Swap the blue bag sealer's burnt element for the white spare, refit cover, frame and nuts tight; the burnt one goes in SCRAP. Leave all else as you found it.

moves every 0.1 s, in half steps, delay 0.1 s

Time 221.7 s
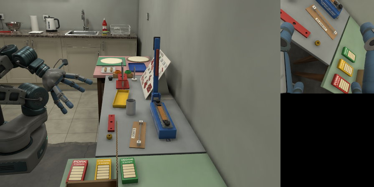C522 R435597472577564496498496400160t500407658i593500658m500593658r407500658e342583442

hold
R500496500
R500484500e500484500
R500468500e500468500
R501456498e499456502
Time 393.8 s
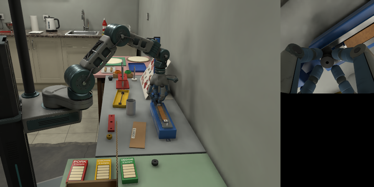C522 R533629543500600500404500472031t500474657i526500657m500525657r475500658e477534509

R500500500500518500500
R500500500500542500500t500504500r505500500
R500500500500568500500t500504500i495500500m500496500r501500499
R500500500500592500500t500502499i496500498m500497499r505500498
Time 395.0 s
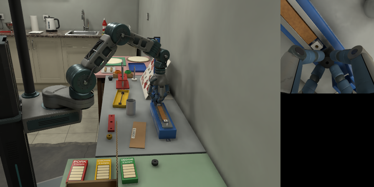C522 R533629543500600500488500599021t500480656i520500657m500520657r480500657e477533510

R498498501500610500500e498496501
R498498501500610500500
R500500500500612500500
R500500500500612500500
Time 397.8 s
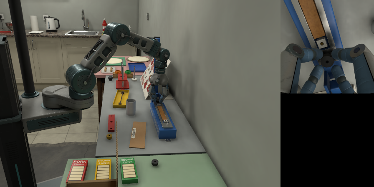C522 R533628543500600500438500579031t500475657i525500657m500525657r475500657e477533509

R500500500500392500500
R500498500500392500500
R500500500500398500500
R500504500500426500500
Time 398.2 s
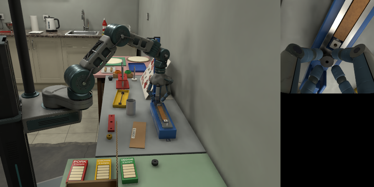C522 R533628543500600500401500510031t500475657i525500657m500525657r475500657e477535509

R500504500500458500500
R501504502500482500500
hold
hold
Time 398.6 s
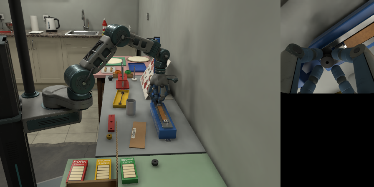C522 R533629543500600500404500472031t500475657i525500657m500525657r475500657e477535509

hold
R499498498502506499500t500503500i495500500m500496500r504500500
R499498498502518499500
R499500498500542500500t500503500i495500500m500496500r504500500
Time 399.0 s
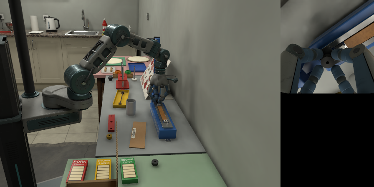C522 R533629543500600500403500476028t500476657i523500657m500524657r477500657e477535508

R500502500500568500500t500504501i498500500m500496500r499500500
R500500500500592500500t500501500i496500499m500497499r504500499e500500500
R500500500500606500500t500505497i488500494m500490495r511500495
R500502500500610500500t500510494i481500490m500483491r519500491
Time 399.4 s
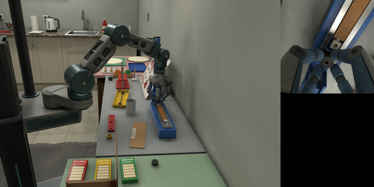C522 R533629543500600500405500530025t500478658i521500658m500522658r477500658e477534508

R501502502500610500500t500511494i480500489m500481490r520500490
R501500502500612500500i481500490
R500500500500612500500e501500502
R500500500500612500500
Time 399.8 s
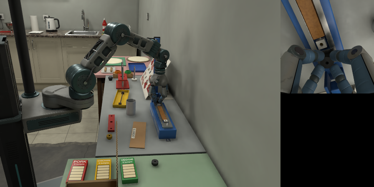C522 R533629543500600500458500591022t500479656i520500657m500521657r479500657e477533509

R500500500500612500500
R500500500500612500500
R500500500500612500500
R500500500500612500500
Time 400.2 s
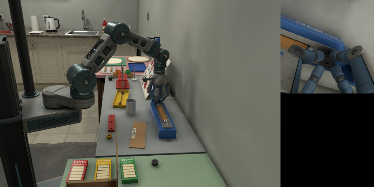C522 R533629543501600500539500592022t500479656i520500657m500521657r479500657e477532510

R500500500502610499500e502500499
R500500500502610499500
R500498500502612499500
R500500500501612502500
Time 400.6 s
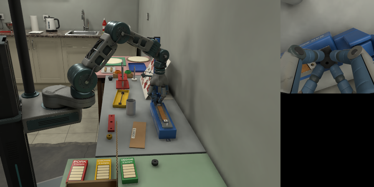C522 R533629543501600500594499534022t500479656i520500657m500521657r479500657e477532511

R500500500501604502500
R500500500500566500500
hold
R499498498500504500500
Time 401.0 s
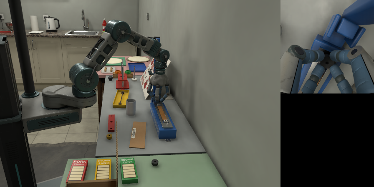C522 R533629543500600500597500475022t500479656i520500657m500521657r479500657e477530512

hold
hold
R500496500500492500500t500506497i488500494m500489494r512500494
R500492500500482500500t500502499i496500498m500496498r504500498
R500492500500458500500t500499500i501500500m500501500r499500500
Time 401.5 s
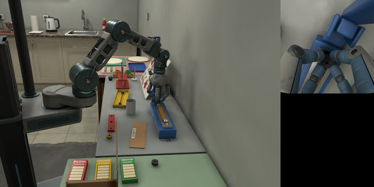C522 R533629543500600500597500476022t500479656i520500657m500521657r479500657e477530512

R500494500500432500500t500498500i502500500m500502500r497500500
R500496500500410500500m500502500r498500500e497508490
R500500500500398500500
R499500498500392500500
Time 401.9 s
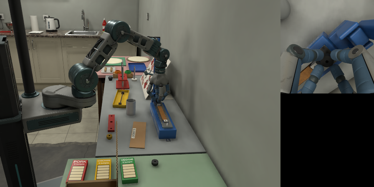C522 R533628543500600500598500522026t500477656i522500657m500523657r476500657e477531511

R498500501500392500500t500501500
R498500501500392500500
R500500500500392500500t500501500i502500500m500501500r499500500
R500500500498392501500t500498501i503500500
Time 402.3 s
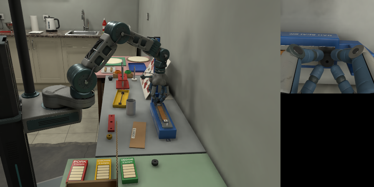C522 R533628543500600500552500585027t500477656i523500657m500523657r476500657e477532510

R500500500498392501500t500497501m500502500r498500500
R500500500500392500500
R500500500500392500500e498510492
R500500500500392500500
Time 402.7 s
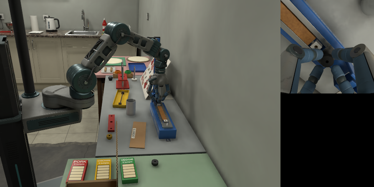C522 R533628543500600500474500597031t500475657i526500657m500525657r475500657e477533510

R500500500500392500500
R501500502500392500500t500499500
R500500500500392500500
R499500498500392500500
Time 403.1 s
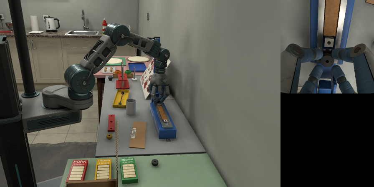C522 R533628543500600500412500548032t500475657i526500657m500526657r474500657e477534509

R500500500500398500500
R500502500500426500500
R500506500500458500500
R500506500502482499500
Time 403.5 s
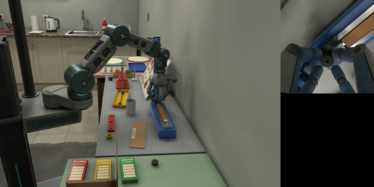C522 R533628543500600500402500480032t500474657i526500657m500526657r474500657e477535509

hold
R500500500500500500500
hold
Rt500504500i496500500m500496500r504500500
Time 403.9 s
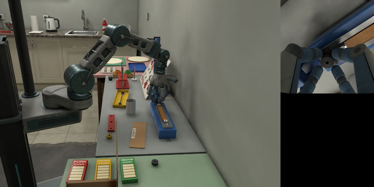C522 R533629543500600500404500472032t500474657i526500657m500526657r474500657e477535508

R500498500500506500500
R500498500500518500500t500504500i495500500r504500500
R500500500500542500500t500504500i495500500m500496500r505500500e499504498
R500500500500568500500t500499500i501500500m500501500r502500500
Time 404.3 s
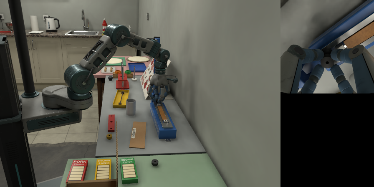C522 R533629543500600500402500478026t500477657i523500657m500523657r477500657e477535508

R498500501500592500500t500504498i493500497m500493497r507500497
R500500500500606500500t500509496i485500493m500486493r514500493
R500500500500610500500t500513494i480500490m500481491r519500490
R500500500500610500500i481500490
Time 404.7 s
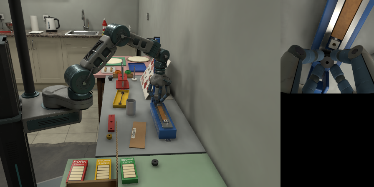C522 R533629543500600500408500540023t500479657i521500657m500521656r479500657e477534509

R500500500500612500500e500500500
R500498500500612500500t500511495m500484492
R500498500500612500500
R500500500500612500500
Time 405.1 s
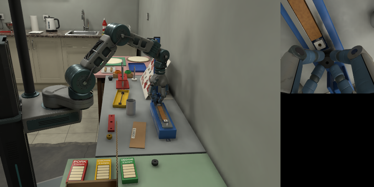C522 R533629543500600500467500594021t500480657i520500657m500520656r480500657e477534509

R500500500500612500500
R500498500500612500500
R500498500500612500500e500500500
R500500500500612500500
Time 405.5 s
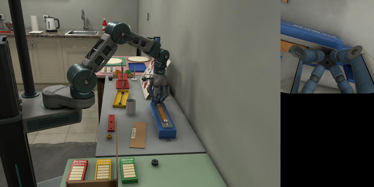C522 R533629543500600500548500588021t500480657i520500657m500520656r480500657e477532510

R500500500502610499500
R500500500500610500500
R500498500500612500500
R500498500500604500500
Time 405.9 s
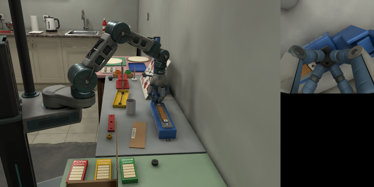C522 R533629543500600500597500524021t500480657i520500657m500520656r480500657e477532511

R500498500500566500500
hold
R500498500500504500500t500509496i485500492m500487494r515500493
Rt500507497i487500494m500490495r512500494
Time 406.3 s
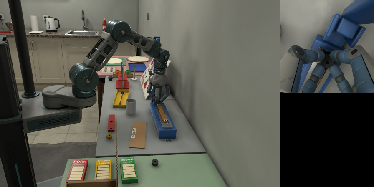C522 R533629543500600500597500474021t500480657i520500657m500520656r480500657e477531512

hold
R500498500500498500500t500505498i490500496m500492497r509500496
R500496500500492500500t500502499i497500499m500497499r503500499
R498492501500482500500t500499500i501500500m500501500r499500500
R498492501500458500500t500497500i503500500m500503500r497500500
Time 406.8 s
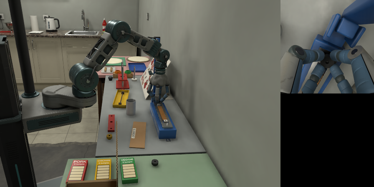C522 R533629543500600500597500477023t500479657i521500657m500521657r479500657e477531512

R500494500500432500500i502500499
R500498500500410500500t500499500e498508492
R500502500500398500500t500499500i502500500r499500500
R499502498500394500500m500501500r499500500
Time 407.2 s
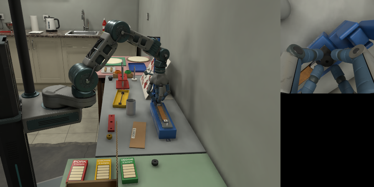C522 R533628543500600500597500523028t500476657i523500657m500524657r476500657e477531511

R500500500500392500500t500499500r499500500
R500500500500392500500m500501500r499500500
R500500500500392500500t500499500r499500500
R500500500498392501500
